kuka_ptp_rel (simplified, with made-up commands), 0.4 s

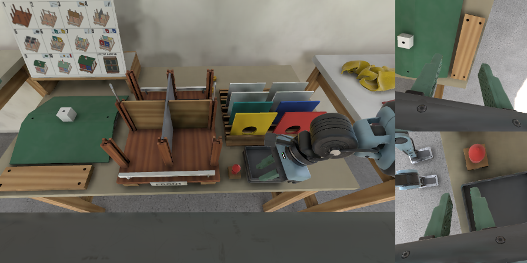R joints 119 61 -119 131 -96 49 -25, 358 -193 841, -1 37 -93, 100 3 0, 26. L joints 147 72 -99 107 -75 107 -52, 424 410 1103, -1 1 -100, -100 -2 1, 50. Torso joints 420. Base. Head 0 56. Camera 179 0 1316, 57 0 -82, 0 -100 0

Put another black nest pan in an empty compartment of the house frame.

R: PTP_REL {A1 -3.38, A2 -1.21, A3 -1.42, A4 -2.43, A5 -2.84, A6 -2.76, A7 0.19}
L: PTP_REL {A1 -0.11, A2 0.02, A3 -0.07, A4 0.02, A5 -0.05, A6 -0.10, A7 -0.03}
